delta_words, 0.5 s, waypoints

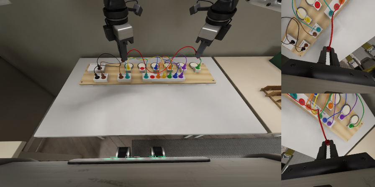R 251 229 370, 11 99 12, 62 -16 77, 12. L -71 228 346, -1 100 2, 51 2 -86, 12. Base. Head -1 55. Camera 464, 0 82 57, 100 0 0

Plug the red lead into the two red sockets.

R left 73 up 5 away 74 tipaway 20 cw 16 tipleft 18 close 12 L right 19 up 5 away 86 tipaway 16 ccw 11 tipright 19 close 12 B500500500
